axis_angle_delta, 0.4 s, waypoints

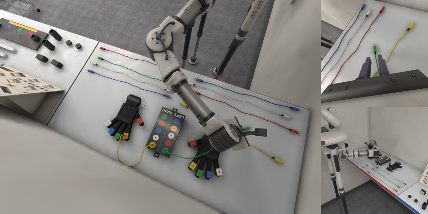R 662 325 915, -47 42 -78, 68 73 -1, 21. Base. Camera 873 119 1534, -21 -21 -95, -50 86 -7

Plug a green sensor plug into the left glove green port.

position: -3.3 3.1 -3.7; rotation: 0.17 0.11 -0.98 2.6
base: 0.0 0.0 0.0
